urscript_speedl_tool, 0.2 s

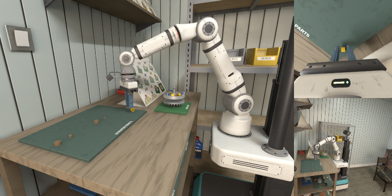R -92 232 733, 0 100 0, -51 0 86, 24. Base. Camera 1117, -1 26 97, 100 2 0

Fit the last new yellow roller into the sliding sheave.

speedl(in_tool([-0.013, -0.003, 0.041, 0.00, 0.00, -0.06]), a=5)
rq_move(199)
set_base([0.000, 0.000, 0.00])
